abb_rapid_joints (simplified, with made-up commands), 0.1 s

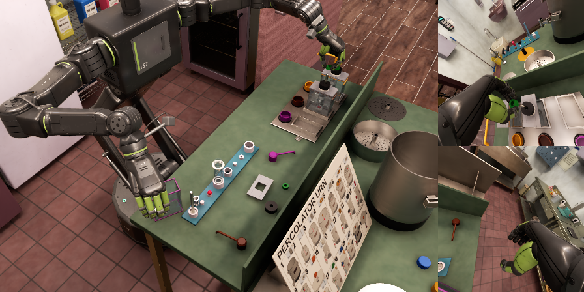R joints 108 67 -97 98 -112 75 -126, 541 -397 265, 1 0 -100, 93 -37 1, 50, tips 15 14 124, 21 79 125, 4 80 125, -12 80 122, -27 82 109. L joints 87 67 -76 88 61 -76 48, 562 450 235, 0 1 -100, -90 -44 -1, 14, tips 15 -31 124, 24 -59 125, 6 -61 126, -10 -43 58, -21 -42 52. Torso joints 396. Base. Camera 1033 -721 1066, -45 52 -73, 76 65 -1
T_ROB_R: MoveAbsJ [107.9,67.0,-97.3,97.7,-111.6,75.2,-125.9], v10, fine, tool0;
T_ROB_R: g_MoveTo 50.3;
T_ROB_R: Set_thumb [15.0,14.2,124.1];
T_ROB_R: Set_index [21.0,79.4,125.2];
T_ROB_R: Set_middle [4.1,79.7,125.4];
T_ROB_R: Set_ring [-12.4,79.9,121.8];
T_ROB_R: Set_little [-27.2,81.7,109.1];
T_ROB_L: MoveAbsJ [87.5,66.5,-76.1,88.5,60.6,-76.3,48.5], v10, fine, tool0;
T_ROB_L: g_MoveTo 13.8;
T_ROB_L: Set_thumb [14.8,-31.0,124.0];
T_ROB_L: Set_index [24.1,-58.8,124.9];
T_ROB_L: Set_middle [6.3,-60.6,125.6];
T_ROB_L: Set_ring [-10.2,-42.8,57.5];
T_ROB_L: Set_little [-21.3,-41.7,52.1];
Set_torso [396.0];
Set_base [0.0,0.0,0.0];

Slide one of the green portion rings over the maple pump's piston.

T_ROB_R: g_MoveTo 50.6;
T_ROB_R: Set_thumb [15.1,14.8,124.5];
T_ROB_R: Set_index [20.9,79.7,125.2];
T_ROB_R: Set_middle [4.0,79.5,125.4];
T_ROB_R: Set_ring [-12.5,80.6,121.7];
T_ROB_R: Set_little [-27.1,81.8,109.1];
T_ROB_L: g_MoveTo 0.0;
T_ROB_L: Set_thumb [15.2,-38.8,122.1];
T_ROB_L: Set_index [23.0,-55.5,124.0];
T_ROB_L: Set_middle [6.0,-56.4,123.4];
T_ROB_L: Set_ring [-10.6,-42.3,57.1];
T_ROB_L: Set_little [-20.9,-41.7,52.2];
Set_base [0.0,-0.2,0.0];
